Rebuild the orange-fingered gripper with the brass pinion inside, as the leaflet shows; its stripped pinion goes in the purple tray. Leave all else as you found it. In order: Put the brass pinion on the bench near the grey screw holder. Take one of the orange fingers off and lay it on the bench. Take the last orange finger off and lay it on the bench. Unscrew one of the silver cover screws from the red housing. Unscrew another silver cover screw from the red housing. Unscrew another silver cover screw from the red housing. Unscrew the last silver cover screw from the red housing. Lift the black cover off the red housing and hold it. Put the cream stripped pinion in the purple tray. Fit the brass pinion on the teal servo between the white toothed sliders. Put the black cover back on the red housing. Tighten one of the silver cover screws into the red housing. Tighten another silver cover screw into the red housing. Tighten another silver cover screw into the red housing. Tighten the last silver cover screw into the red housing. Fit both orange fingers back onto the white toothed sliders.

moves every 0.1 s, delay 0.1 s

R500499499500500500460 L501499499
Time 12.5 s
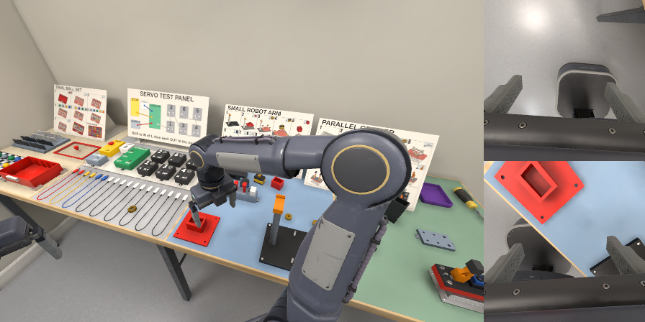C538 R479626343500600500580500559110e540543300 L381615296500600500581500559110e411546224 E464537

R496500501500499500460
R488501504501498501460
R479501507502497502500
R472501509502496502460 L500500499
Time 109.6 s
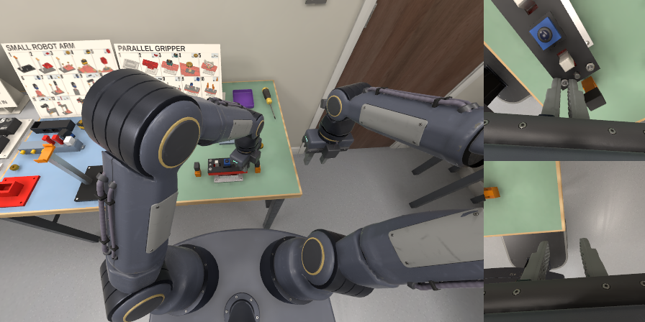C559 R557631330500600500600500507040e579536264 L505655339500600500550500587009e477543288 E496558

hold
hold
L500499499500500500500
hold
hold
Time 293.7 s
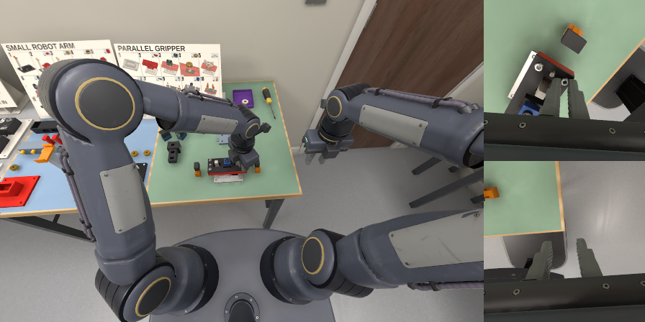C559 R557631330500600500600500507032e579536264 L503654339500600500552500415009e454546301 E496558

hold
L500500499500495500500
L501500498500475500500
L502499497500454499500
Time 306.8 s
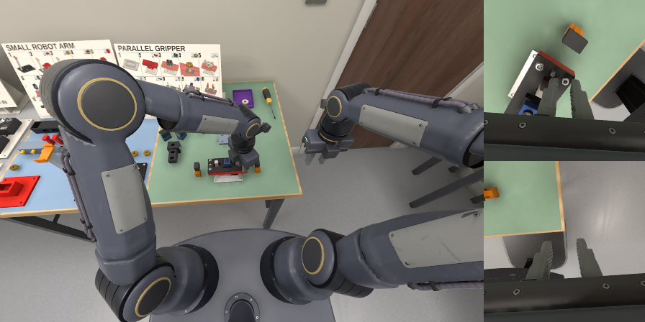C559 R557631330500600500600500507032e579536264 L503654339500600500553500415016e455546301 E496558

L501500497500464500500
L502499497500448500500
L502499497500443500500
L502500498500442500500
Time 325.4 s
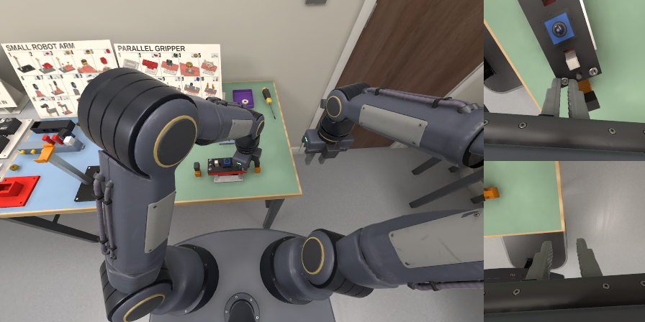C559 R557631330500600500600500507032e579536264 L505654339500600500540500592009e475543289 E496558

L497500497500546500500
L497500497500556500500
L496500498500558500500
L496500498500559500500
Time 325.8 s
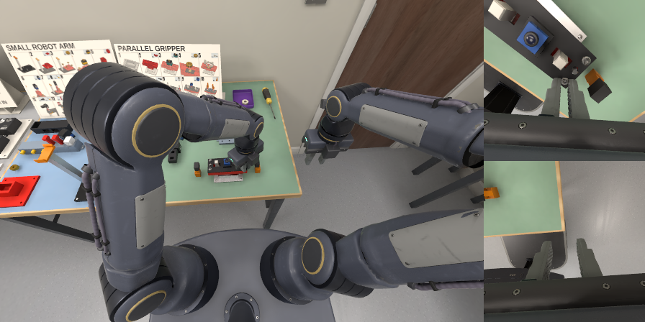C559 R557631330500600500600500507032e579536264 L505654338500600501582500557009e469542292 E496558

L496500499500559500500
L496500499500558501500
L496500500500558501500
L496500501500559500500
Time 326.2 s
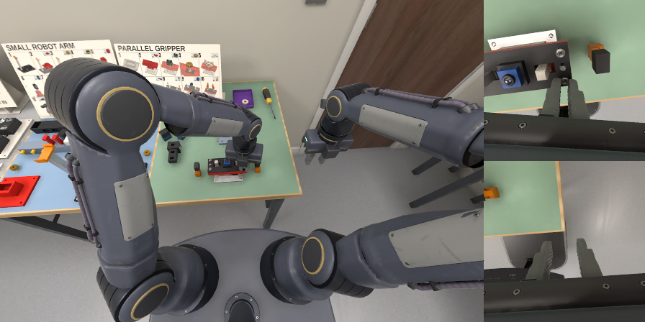C559 R557631330500600500600500507032e579536264 L503654338500600500597500474009e461544297 E496558

L497500501500555500500
L498500500500533500500
L499500500500513500500
L499500499
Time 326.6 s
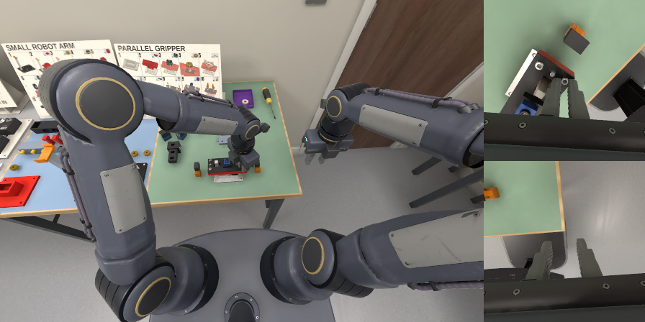C559 R557631330500600500600500507032e579536264 L503654338500600500555500416009e454546302 E496558

L499500499500500500500
hold
L499500499500500500507
hold
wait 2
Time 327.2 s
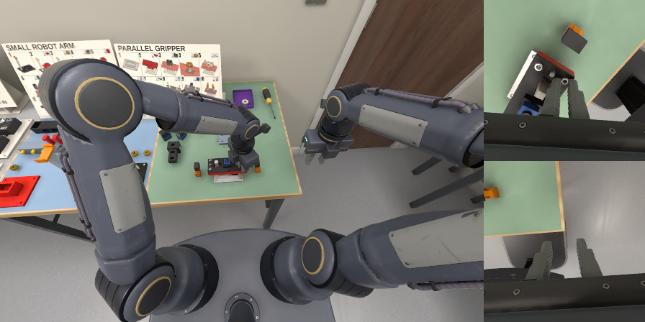C559 R557631330500600500600500507032e579536264 L503654338501600500553500415009e454546302 E496558

L500499499500496500500
L501499498500476500500
L501499498500454500500
L502499497500443500500
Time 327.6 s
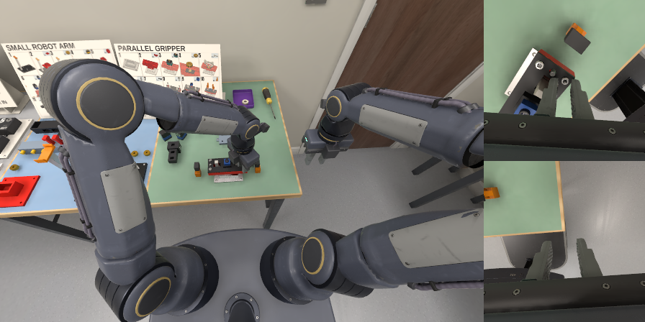C559 R557631330500600500600500507032e579536264 L503654338500600500564500424016e455545301 E496558

L503499498500442500500
L503500498500441500500
L502500499500441500500
L502499500500442500500
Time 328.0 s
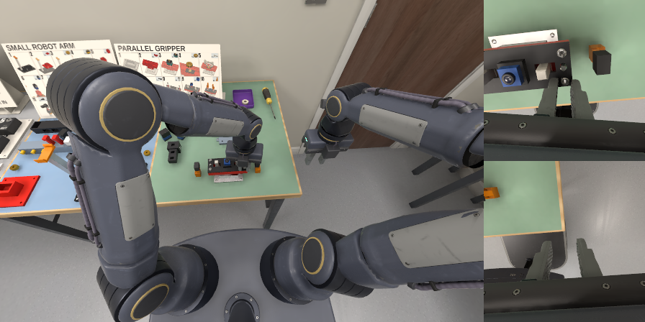C559 R557631330500600500600500507032e579536264 L504654338500600500600500499016e463543296 E496558

L502499501500442500500
L502499501500442500500
L501499502501446500500
L501499501501465500500
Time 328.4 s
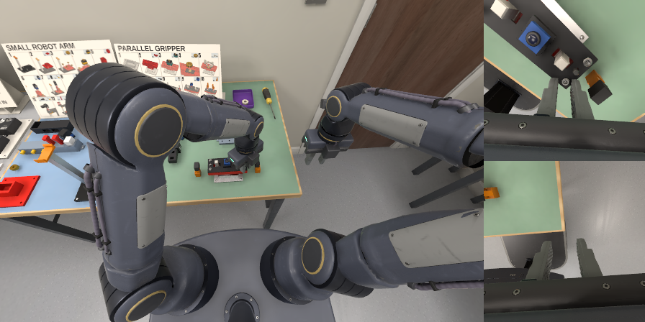C559 R557631330500600500600500507032e579536264 L505654338500600500566500575016e472543291 E496558

hold
hold
L499499499500500500500
hold
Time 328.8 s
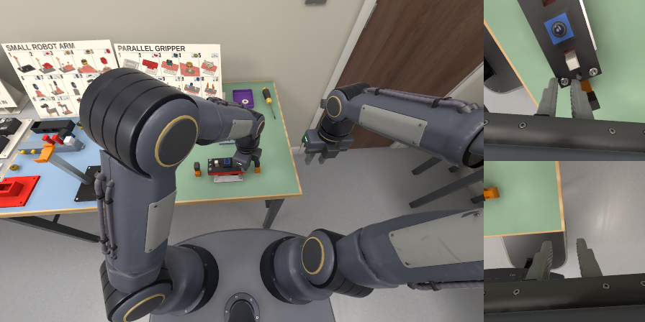C559 R557631330500600500600500507032e579536264 L505654339500600500540500592016e475543289 E496558

hold
L499500499500501499490
hold
L499500499500500500500
hold
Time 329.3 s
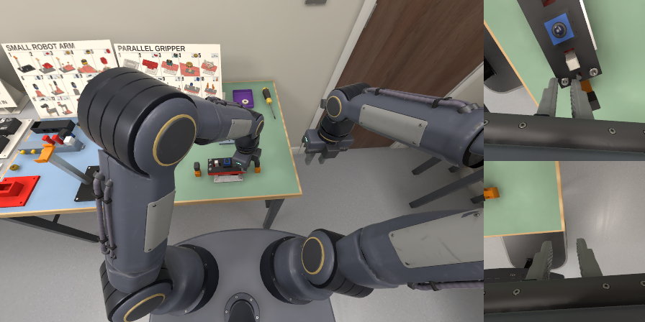C559 R557631330500600500600500507032e579536264 L505654339500600500541500591015e475543289 E496558

hold
hold
L499499499500504500500
L498499498500524500500
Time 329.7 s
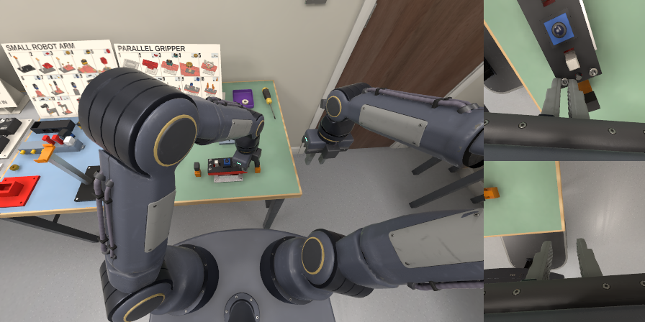C559 R557631330500600500600500507032e579536264 L505654339500600500541500591009e475543289 E496558

L498500497500545500500
L497500497500556500500
L497500497500558500500
L496500498500559500500
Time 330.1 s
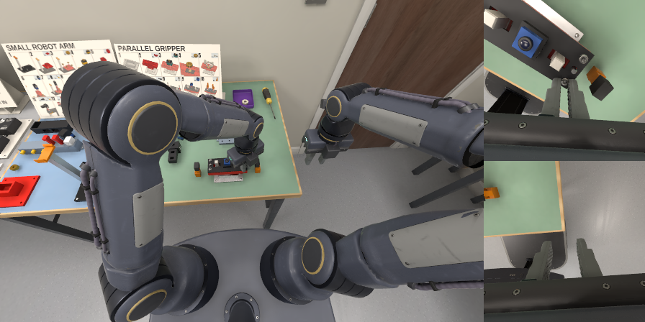C559 R557631330500600500600500507032e579536264 L505654338500600500588500547009e469543292 E496558

L496500498500559500500
L496500499500557500500
L496500500500559500500
L496500500500558500500
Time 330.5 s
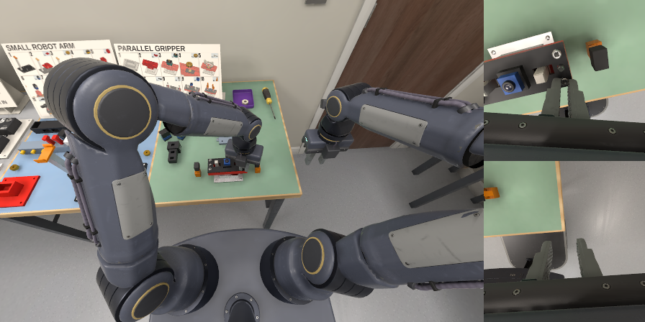C559 R557631330500600500600500507032e579536264 L503654338500600500593500463009e461544297 E496558

L497500501500554501500
L498500500500534501500
L498500499500513500500
L499500499500502500500
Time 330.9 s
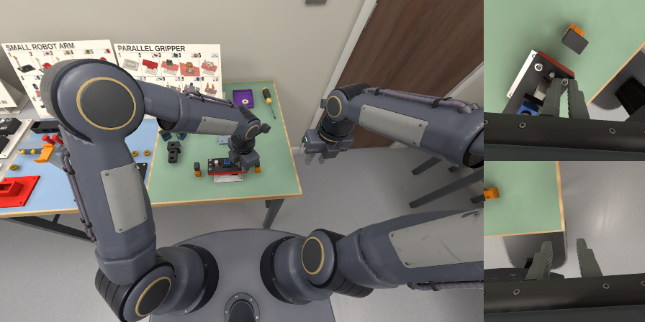C559 R557631330500600500600500507032e579536264 L503654338500600500553500415009e454546302 E496558

hold
L499499499500500500507
hold
hold
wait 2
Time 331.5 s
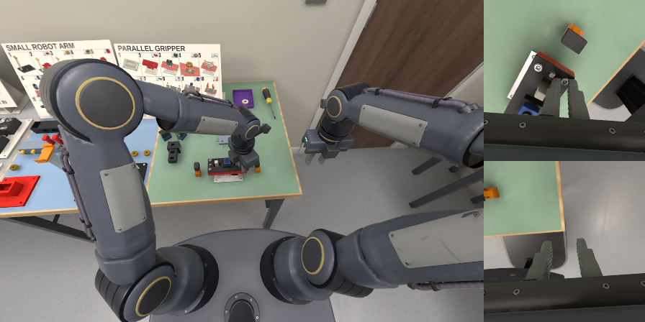C559 R557631330500600500600500507032e579536264 L503654338500600500553500415009e454546302 E496558

hold
L500500499500496500500
L500500498500476500500
L501499497500454500500
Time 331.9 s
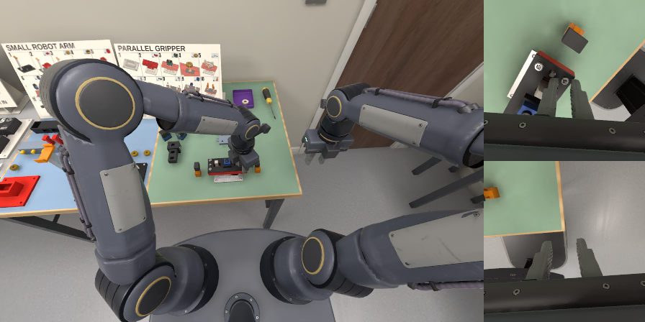C559 R557631330500600500600500507032e579536264 L503655338500600500555500416016e454546302 E496558

L502499497500443500500
L503499498500441500500
L503500499500442500500
L503499500500441500500
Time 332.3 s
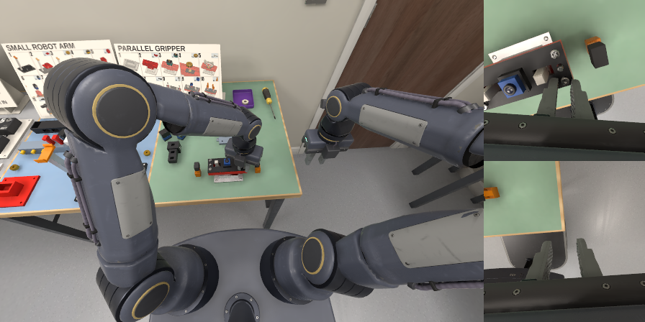C559 R557631330500600500600500507032e579536264 L503655338500600500597500477016e461544297 E496558

L502499500500442499500
L502499501501442499500
L501500501500441500500
L501499501500446500500
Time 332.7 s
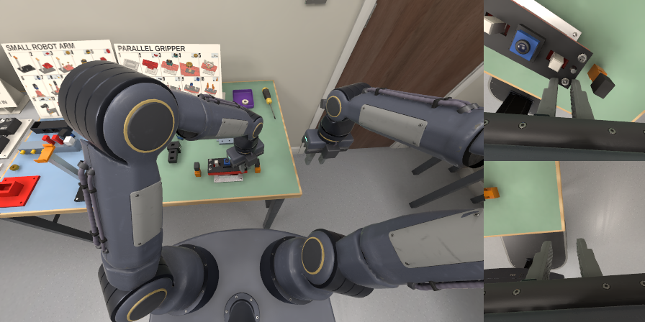C559 R557631330500600500600500507032e579536264 L505655338500600500580500560016e469543292 E496558

L501499500500466500500
L500500499500488500500
L499500499
hold
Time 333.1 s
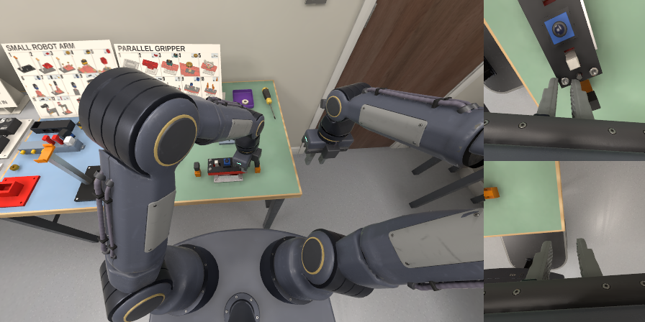C559 R557631330500600500600500507032e579536264 L505655339500600500540500592016e475543289 E496558

L499499499500501500490
hold
hold
hold
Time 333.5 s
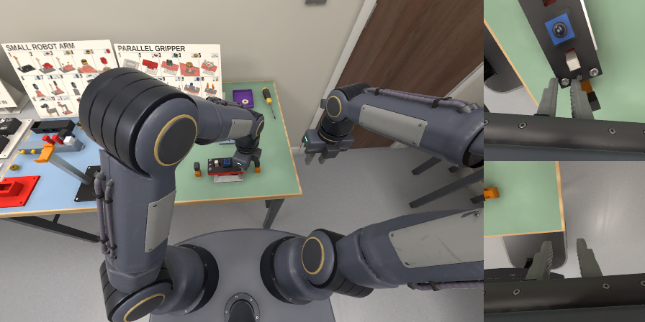C559 R557631330500600500600500507032e579536264 L505654339500600500540500592016e475543289 E496558

hold
hold
L499499499500504500500
L499499498500524500500
L498499497500546500500
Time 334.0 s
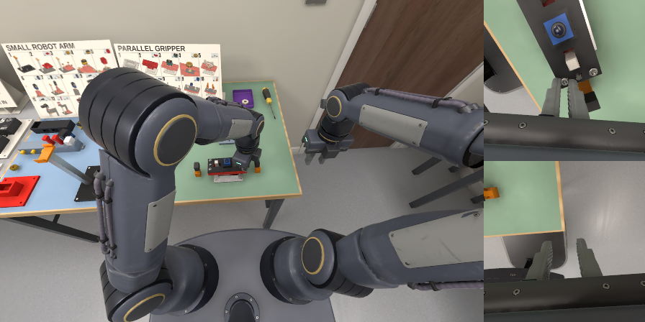C559 R557631330500600500600500507032e579536264 L505654339500600500542500591009e475543289 E496558

L497499497500557500500
L497499497500559500500
L496499498500557500500
L496499499500558500500
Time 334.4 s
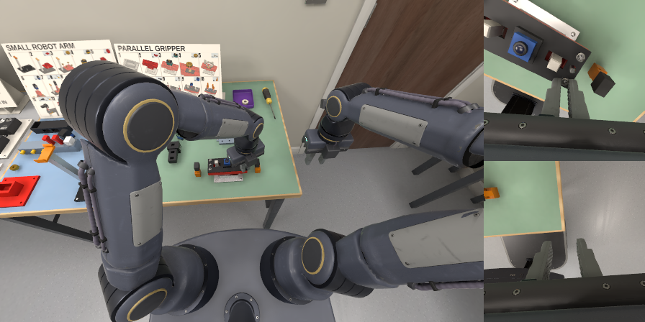C559 R557631330500600500600500507032e579536264 L504655338500600500593500537009e467543293 E496558

L496499499500558500500
L496499500500559500500
L496499501500559500500
L497499501500554500500
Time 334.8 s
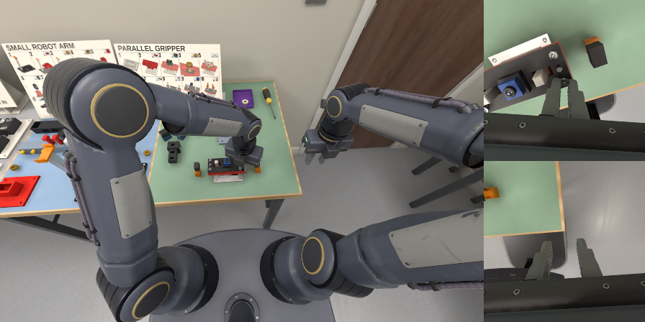C559 R557631330500600500600500507032e579536264 L503655338500600500588500453009e458544299 E496558

L498499500500536500500
hold
L499499499
hold
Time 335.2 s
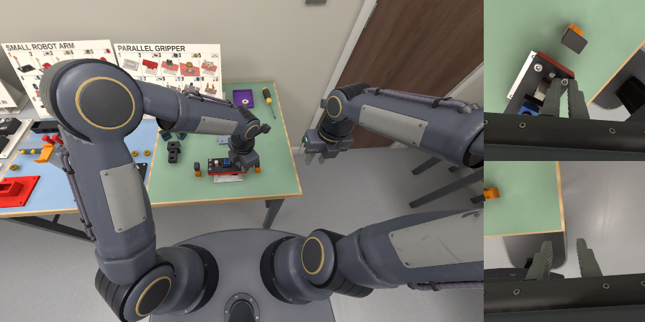C559 R557631330500600500600500507032e579536264 L503655338501600500553500415009e454546302 E496558

L499499499500500500510
L499499499500500500507
hold
hold
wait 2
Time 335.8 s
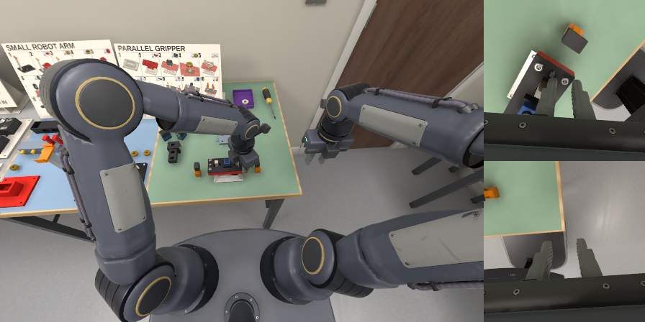C559 R557631330500600500600500507032e579536264 L503654338500600500553500415017e454546302 E496558

L500500499500496500500
L500500498500476500500
L501500498500454500500
L502499497500443500500
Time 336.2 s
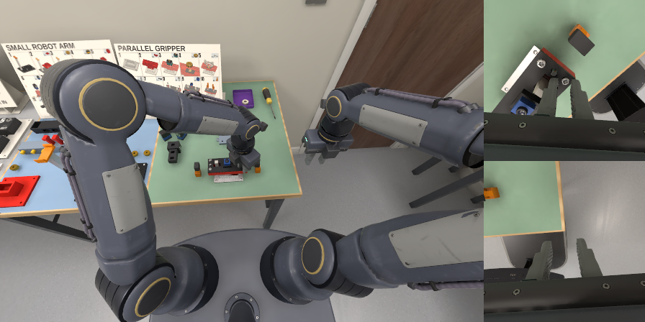C559 R557631330500600500600500507032e579536264 L503655338500600500571500430016e455546301 E496558

L503499498500442500500
L503499498500441500500
L502500499500442500500
L502500500500442500500
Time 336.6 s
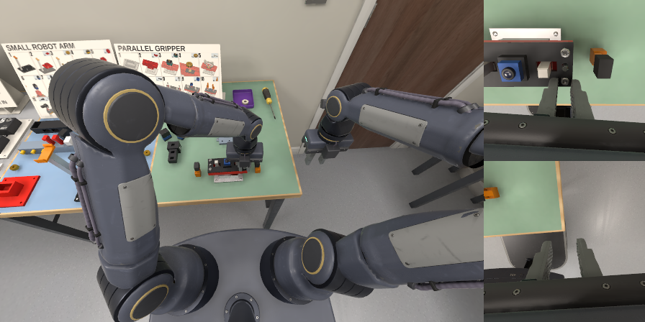C559 R557631330500600500600500507032e579536264 L504655338500600500600500509016e463543296 E496558

L502499501500442500500
L502499501500441500500
L501499501500444500500
L501499501501466500500
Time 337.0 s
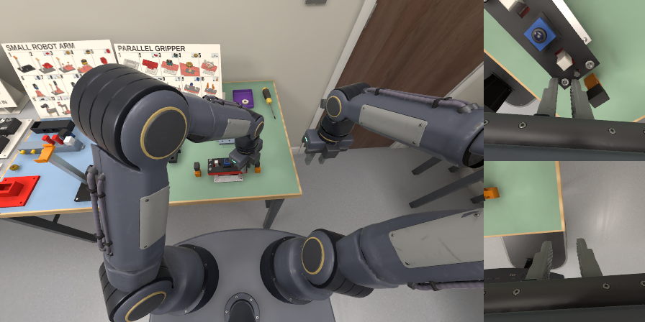C559 R557631330500600500600500507032e579536264 L505655338500600500558500581016e472543291 E496558

L500499500501487500500
hold
hold
L499500499500500500484
hold
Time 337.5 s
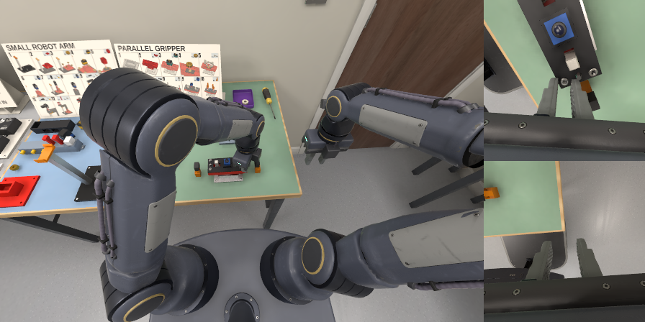C559 R557631330500600500600500507032e579536264 L505655339500600500540500592016e475543289 E496558

hold
hold
L499499499500505500500
L499499498500525500500
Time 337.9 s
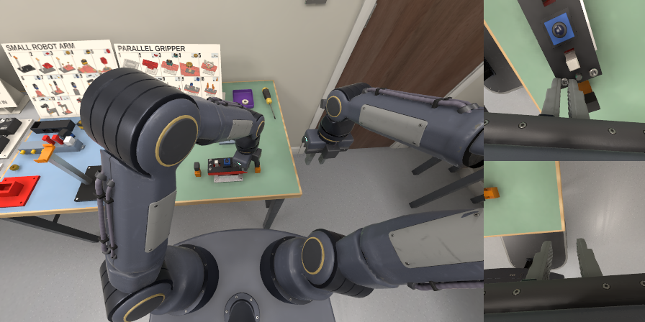C559 R557631330500600500600500507032e579536264 L505655339500600500540500592009e475543289 E496558

L498500497500546500500
L497500497500555500500
L497500497500558500500
L496500498500559500500
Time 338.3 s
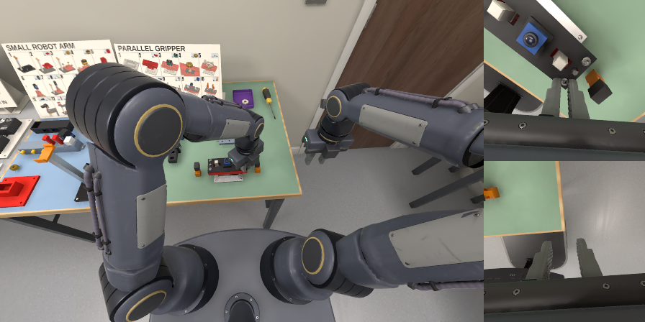C559 R557631330500600500600500507032e579536264 L505655338500600501576500565009e470543292 E496558

L496500499499560500500
L496500499499559500500
L496500500500557500500
L496500500500558500500
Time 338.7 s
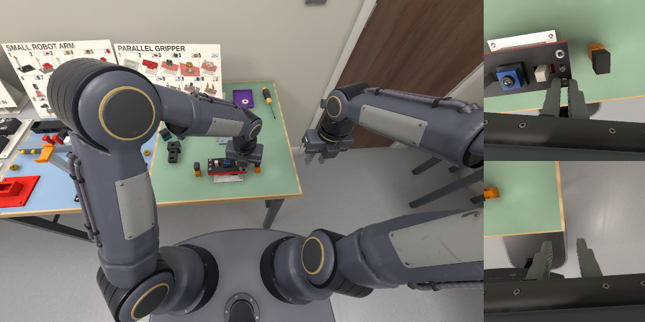C559 R557631330500600500600500507032e579536264 L503655338500600500596500473009e461544298 E496558

L497500501500555500500
L498500501500534500500
L499500500501514500500
hold
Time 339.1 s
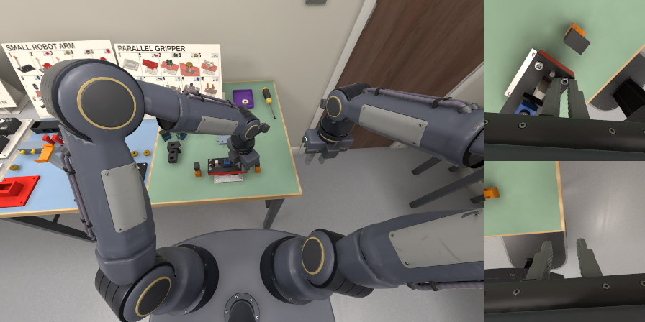C559 R557631330500600500600500507032e579536264 L503655338500600500555500417009e454546302 E496558

hold
L499500499500500500510
L499500499500500500507
hold
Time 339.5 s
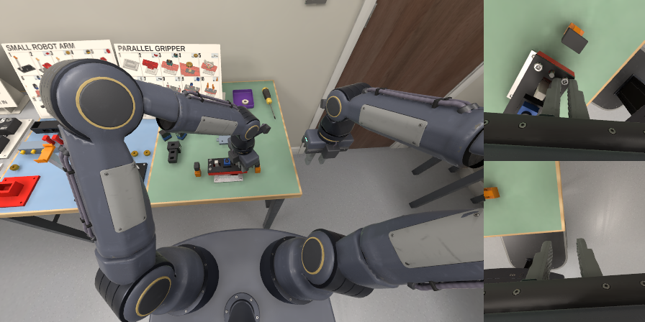C559 R557631330500600500600500507032e579536264 L503655338500600500553500415010e454546302 E496558

hold
L500497499500498500500
L500489499500485500500
L501480499500469500500
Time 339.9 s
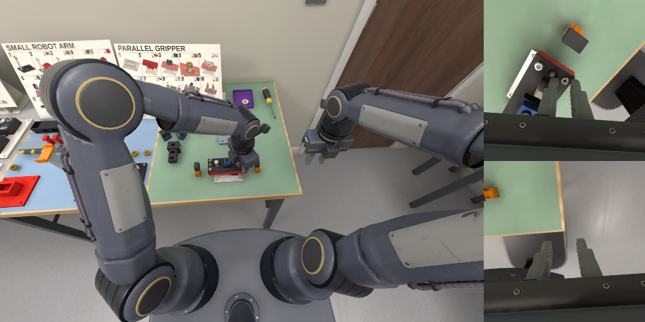C559 R557631330500600500600500507032e579536264 L503654338500600500557500418016e454546302 E496558

L501479502500459500500
L500483507500453500500
L499492512500451500500
L498496516500448500500
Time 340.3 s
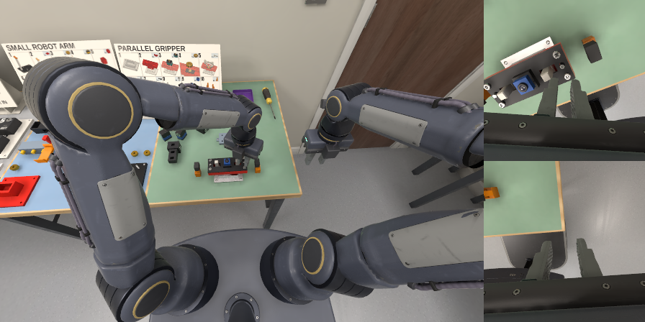C559 R557631330500600500600500507032e579536264 L503647341500600500594500466016e456543296 E496558

L498500516500449500500
L498501516500448500500
L498504513500448500500
L498509509501449500500
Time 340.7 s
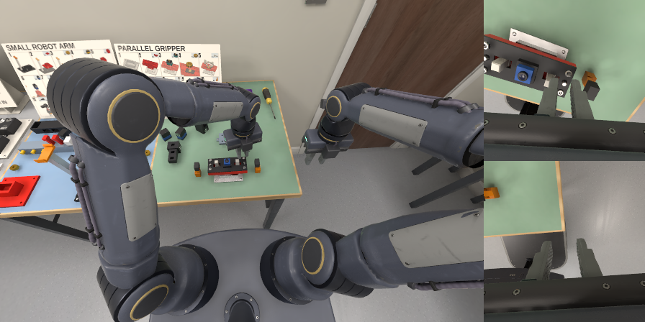C559 R557631330500600500600500507032e579536264 L502647348500600500591500541016e463543296 E496558

L498514504501451500500
L499516500501457499500
L499512499500472499500
L499505499500488500500
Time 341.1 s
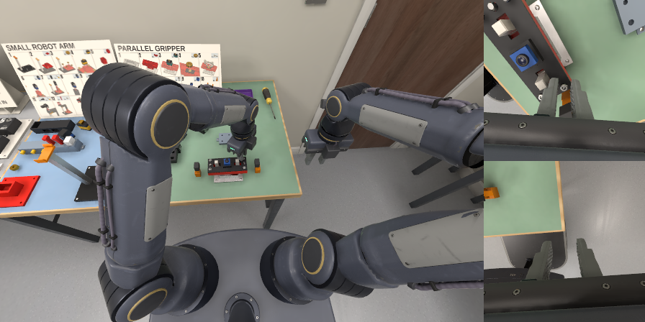C559 R557631330500600500600500507032e579536264 L502653349500600500546500589016e471545296 E496558

L499501499500497500500
hold
hold
hold
L499499499500500500491
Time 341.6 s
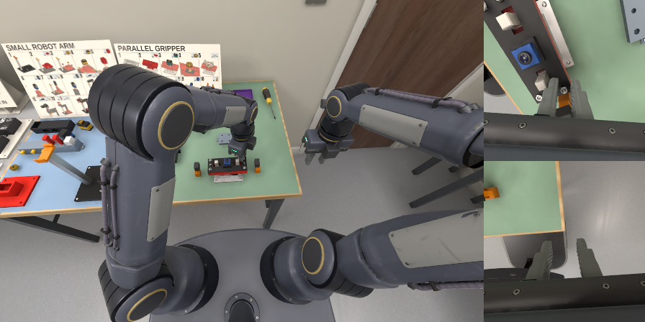C559 R557631330500600500600500507032e579536264 L502654349500600500540500592016e473546296 E496558

hold
hold
hold
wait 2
L500499500501513500500
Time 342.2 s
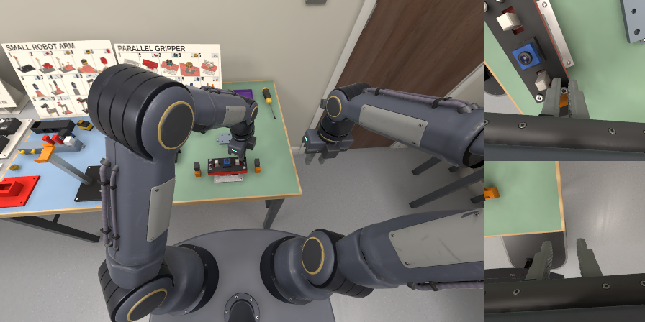C559 R557631330500600500600500507032e579536264 L502654349500600500540500592009e473546296 E496558

L501499500501536500500
L502499501500552500500
L502499500500558500500
L502499499500558500500
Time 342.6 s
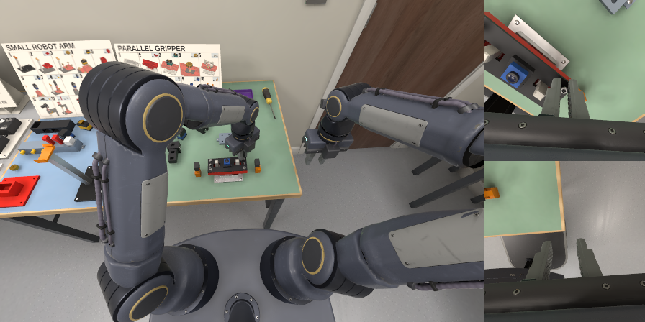C559 R557631330500600500600500507032e579536264 L502654350500600500582500557009e469546298 E496558

L502499499500559500500
L502499498499559500500
L502499497499559500500
L501499497500558500500
